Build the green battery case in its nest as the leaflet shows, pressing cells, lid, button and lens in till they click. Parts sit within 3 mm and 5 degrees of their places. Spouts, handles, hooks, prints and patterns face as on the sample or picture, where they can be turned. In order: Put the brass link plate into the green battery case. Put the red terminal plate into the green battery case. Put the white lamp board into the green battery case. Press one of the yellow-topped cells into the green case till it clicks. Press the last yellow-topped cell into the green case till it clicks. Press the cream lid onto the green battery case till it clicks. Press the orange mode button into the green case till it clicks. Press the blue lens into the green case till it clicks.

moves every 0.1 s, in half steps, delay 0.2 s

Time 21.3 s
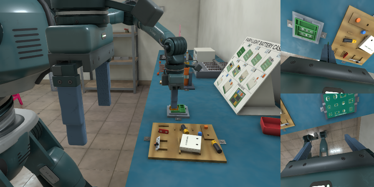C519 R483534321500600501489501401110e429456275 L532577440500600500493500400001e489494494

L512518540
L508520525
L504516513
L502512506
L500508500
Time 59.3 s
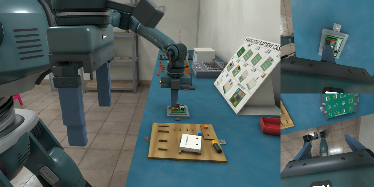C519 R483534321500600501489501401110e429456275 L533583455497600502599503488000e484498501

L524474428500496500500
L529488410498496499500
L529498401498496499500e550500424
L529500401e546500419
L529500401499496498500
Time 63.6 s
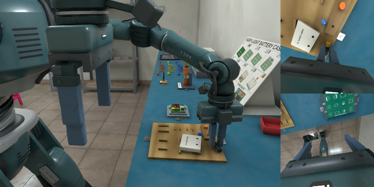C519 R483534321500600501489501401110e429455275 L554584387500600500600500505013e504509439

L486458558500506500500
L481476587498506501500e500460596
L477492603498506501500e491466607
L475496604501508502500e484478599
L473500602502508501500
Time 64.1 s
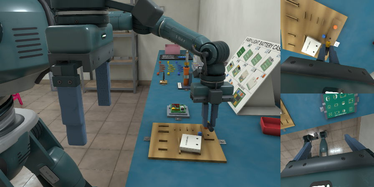C519 R483534321500600501489501401110e429455275 L550577404501600499600499500013e504499459

L475500604500508500500
L475500604500508500500
L475500604501508502500
L476500599501506502500
L478502592502506499500
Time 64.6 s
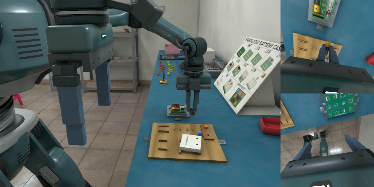C519 R483534321500600501489501401110e429456275 L542577434500600499600500492013e496497484

L481506581502506499500
L484510570501506502500
L487514552
L491516534e486502517
L495514518502500499500e492498509
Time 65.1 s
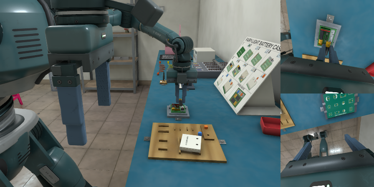C519 R483534321500600501489501401110e429456275 L538579452499600499599500488013e486498499

L498510509e497498503
hold
L500502500
hold
L500502500
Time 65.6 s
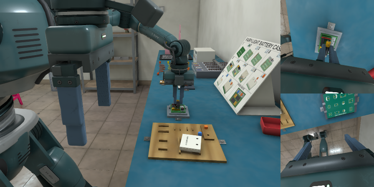C519 R483534321500600501489501401110e429456275 L537581455500600500599500488013e485498500

hold
hold
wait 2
L501504502499500504500
L501508502500500506500
L500508500
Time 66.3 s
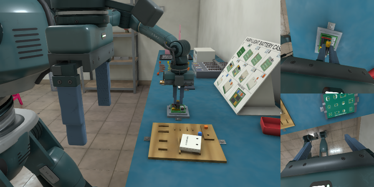C519 R483534321500600501489501401110e429456275 L537582455498600500599502488013e485498499

L500508500
L500508500
L500506500
L500506500
hold
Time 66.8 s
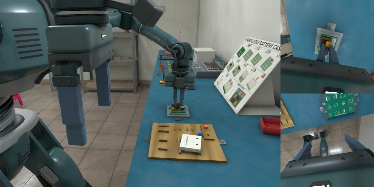C519 R483534321500600501489501401110e429456275 L537584455497600500599503488013e486499499

hold
hold
L500500500500500500510
L500500500500500500507
hold
hold
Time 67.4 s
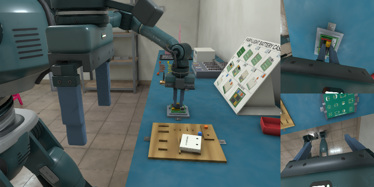C519 R483534321500600501489501401110e429456275 L537584455497600500599503488019e486499499

L500496500
L500490500
L500486500
L500488500
L500492500
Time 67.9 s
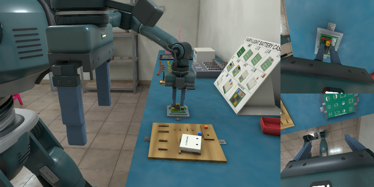C519 R483534321500600501489501401110e429456275 L537582455497600500599503488020e486499499

L500496500
hold
L500500500500500500480
hold
hold
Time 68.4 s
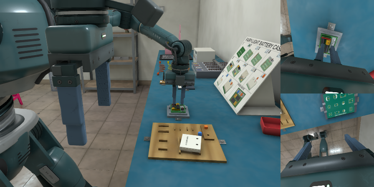C519 R483534321500600501489501401110e429456275 L537581455497600500599503488019e486498499

hold
hold
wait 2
L500506500
L500512500
L500514500
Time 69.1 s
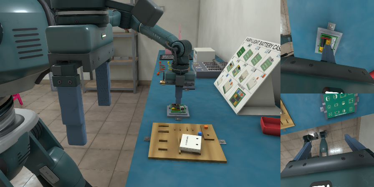C519 R483534321500600501489501401110e429456275 L537581455497600500599503488000e486498499

L500514500
L500516500
L500520500
L498524501
L498526501
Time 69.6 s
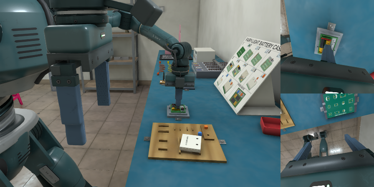C519 R483534321500600501489501401110e429455275 L537583455498600500599502488000e486499499

L496526501
L496526501
hold
hold
L496528501
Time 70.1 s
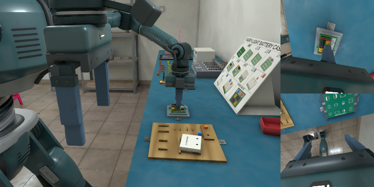C519 R483534321500600501489501401110e429456275 L538584455498600500599502488000e486500499

L496532501
L496534501
L496538501
L496542501
L496546501
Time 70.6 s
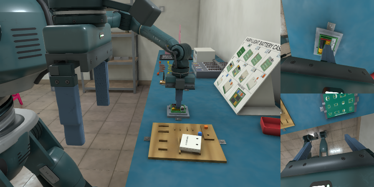C519 R482534321500600501489501401110e429455275 L538585455498600500599502488000e486500498

hold
hold
L496524501
L496502501
L496488499
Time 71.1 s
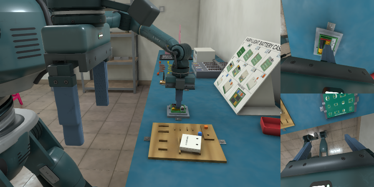C519 R482534321500600501489501401110e429456275 L538585455498600500599502488000e486500498

L498476492
L499464469499502498500
L500462444499506498540e518474476
L500472418499508498540
L499486400499508498540
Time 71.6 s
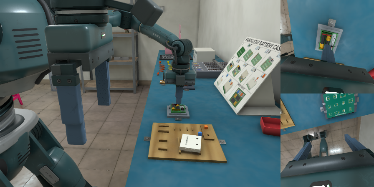C519 R483534321500600501489501401110e429455275 L537578449498600500599502486001e488497497

L497498392500508500540
L498502392500508500540
L498502392499508498540
L498500392498508499532
L497500394498508499500
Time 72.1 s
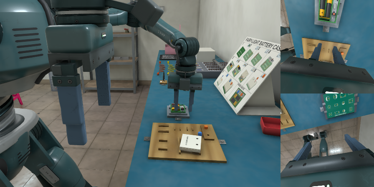C519 R483534321500600501489501401110e429455275 L537576418499600501597501478051e498496479

L499500400499508498500e522502422
L499504413499508498500e519502423
L498506425
L498510444500504500500
L499512461
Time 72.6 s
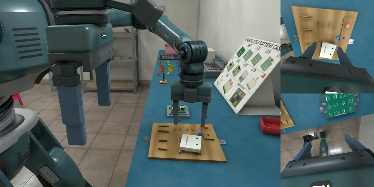C519 R483534321500600501489501401110e429455275 L536577396500600500596500472069e504498459

L499512477
L501510489
L501506498
L500504500
hold
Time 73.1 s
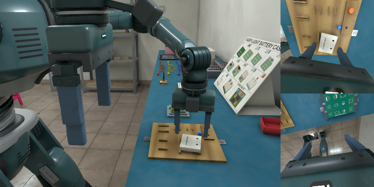C519 R483534321500600501489501401110e429455275 L536580390500600500596501471069e504500453

L500502500
hold
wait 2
L500508500
L500518500
L500528500
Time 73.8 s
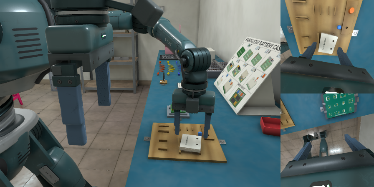C519 R483534321500600501489501401110e429455275 L536580390500600500596500471069e504501453

L500530500
L500524500500502500500
L500512500
L500504500
L500502500
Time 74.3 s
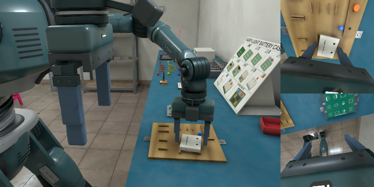C519 R483534321500600501489501401110e429455275 L536586390500600500595500470069e505504452

L500502500500500500482
L500500500
hold
hold
hold
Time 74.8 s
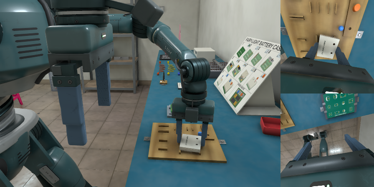C519 R483534321500600501489501401110e429455275 L536587390500600500595500470056e505504452

L500500500500500500492
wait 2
L500490500
L501476502500500500504
L500456508499498498500
L501444523500496500500
L502454554500494500500
L503472585498492501500
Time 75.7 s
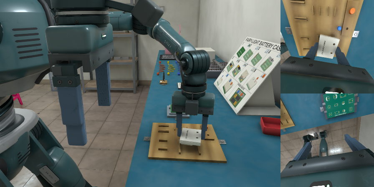C519 R483534321500600501489501401110e429455275 L536578392500600500596500471056e504499456

L502488604500492500500
L503496606501492502500e475484583
L502500604501492502500
L502502604500492500500
L503502606502492499500
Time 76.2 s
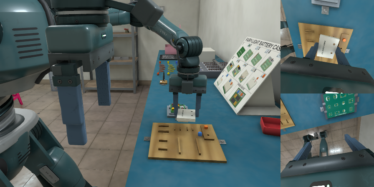C519 R483534321500600501489501401110e429455275 L537575418500600499598500479056e499495478

L502500604502492501500
L501500600502492501500
L501502594500494500500
L502506583500494500500
L502510568
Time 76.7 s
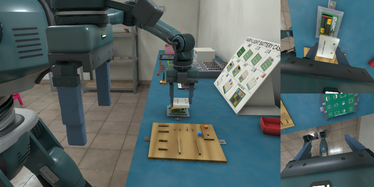C519 R483534321500600501489501401110e429455275 L537575447500600499599500486056e488496496

L501514550502498499500
L500516534e489500512
L499514519
L502510508
L501506502
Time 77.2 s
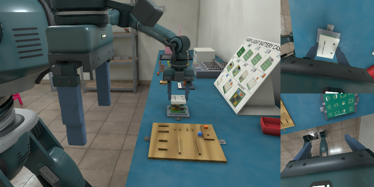C519 R483534321500600501489501401110e429455275 L537578457500600500599500487056e483497501

L500504500
hold
hold
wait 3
L500504494
L498506488
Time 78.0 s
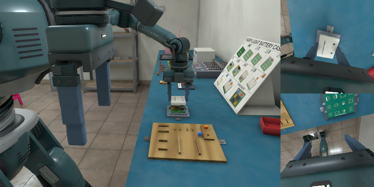C519 R483534321500600501489501401110e429455275 L538579457500600500599500487056e483497501

L498508486500498500500
L498508488
L498510492
L499510496
L499510498
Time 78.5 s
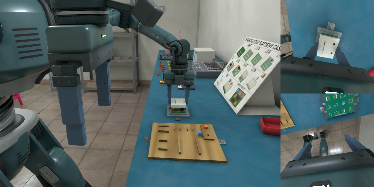C519 R483534321500600501489501401110e429455275 L537581454500600500599500488056e485498500

L500510500
L500510500
L500508500
L500508500
L500508500
